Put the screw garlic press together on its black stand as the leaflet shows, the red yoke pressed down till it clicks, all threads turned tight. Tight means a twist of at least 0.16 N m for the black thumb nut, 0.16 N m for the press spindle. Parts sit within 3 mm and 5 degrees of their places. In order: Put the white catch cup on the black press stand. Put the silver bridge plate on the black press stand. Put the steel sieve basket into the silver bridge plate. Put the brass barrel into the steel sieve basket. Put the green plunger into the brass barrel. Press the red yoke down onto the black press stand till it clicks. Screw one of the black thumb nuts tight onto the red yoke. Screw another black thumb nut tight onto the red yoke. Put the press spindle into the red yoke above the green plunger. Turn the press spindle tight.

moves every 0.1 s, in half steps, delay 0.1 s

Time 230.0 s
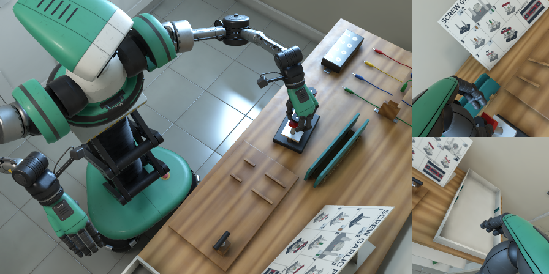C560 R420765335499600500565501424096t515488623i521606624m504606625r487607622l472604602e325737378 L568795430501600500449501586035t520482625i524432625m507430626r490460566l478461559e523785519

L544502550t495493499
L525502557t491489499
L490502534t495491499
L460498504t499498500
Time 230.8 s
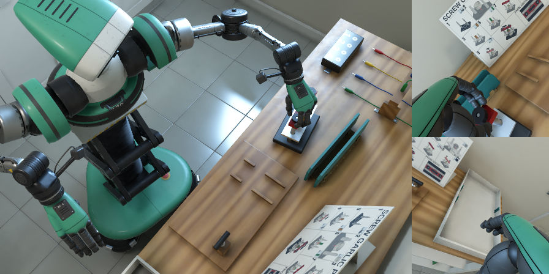C560 R420765335499600500565501424096t515488623i521606624m504606625r487607622l472604602e325737378 L566795432501600500449501586030t515475624i524431626m507430626r490460566l478461559e522784522

L539500497
L549500528i500499500
L543502553t494494499
L525502557t490490499
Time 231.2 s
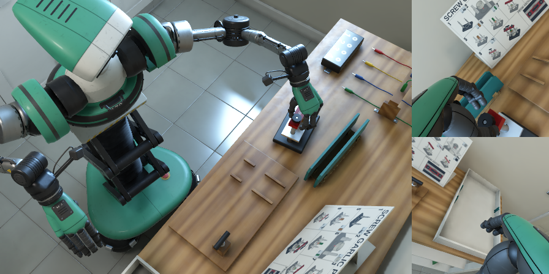C560 R420765335500600500565501424096t515488623i521606624m504606625r487607622l472604602e325737378 L573795435501600500449501586036t518481625i524431625m507430626r490460566l478461559e522784521

L490502534t494491499
L460500504t499498500
L450498470t501501500
L456498450i500503500
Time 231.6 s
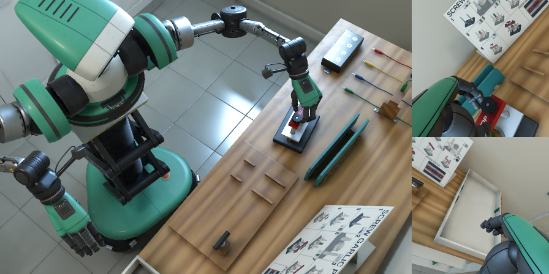C560 R421765335499600500565501424096t515488623i521606624m504606625r487607622l472604602e325737378 L569796437501600499449501586031t514474624i524426626m507430626r490460566l478461559e520782527

L485498450i500506499
L513500463
L540500496
L549500528i500499501
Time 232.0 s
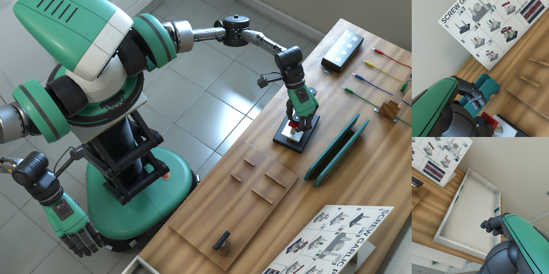C560 R420765335499600500565501424096t515488623i521606624m504606625r487607622l472604602e325737378 L568795430501600500449501586036t520482625i524432625m507430626r490460566l478461559e523786518

L542502551t495492499i500499500
L525502557t491489499e484474554
L490504534t495491499
L461498506t499499500
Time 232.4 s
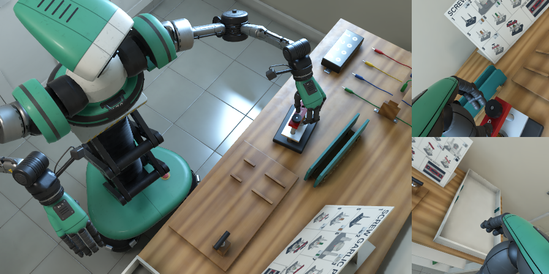C560 R421765335499600500565501424096t515488623i521606624m504606625r487607622l472604602e325737378 L573796440501600500449501586028t514474624i524431625m507430626r490460566l478461559e520782526

L450498470
L456498450t501502500
L482500449i500507500
L513498463t501501500i500502500
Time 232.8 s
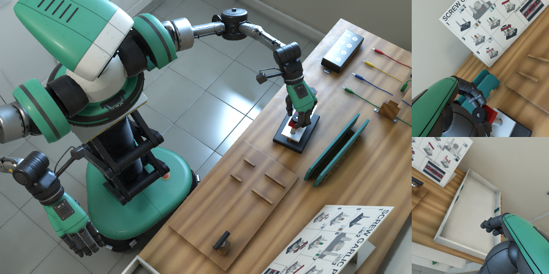C560 R420765335499600500565501424096t515488623i521606624m504606625r487607622l472604602e325737378 L566796432501600500449501586030t514475624i524431625m507430626r490460566l478461559e522784522

L540500496
L547500524i500499500
L524502531t494493499
L496502520t490489499
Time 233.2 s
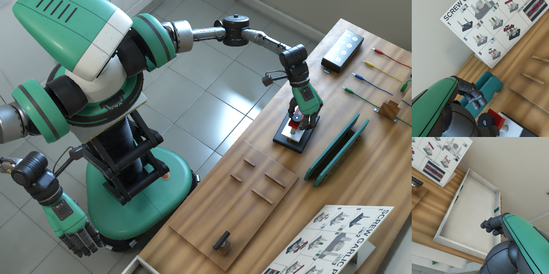C560 R420765335500600500565500424096t515488623i521606624m504606625r487607622l472604602e325737378 L571795434501600500449501586038t521483625i524431625m507430626r490460566l478461559e522784520

L485502505t491488498
Lt495491498
Lt497492498
hold
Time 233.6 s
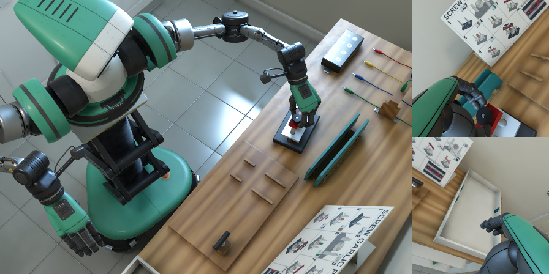C560 R420765335499600500565501424096t515488623i521606624m504606625r487607622l472604602e325737378 L569796435501600500449501586031t512477624i524431625m507430626r490460566l478461559e521784523

Lt500493499
L502498499t503498500i500505500m500506500
L500496500t503499500
L500496500t503499500i500505500m500506500
L500496500t502499500i500505500m500506500
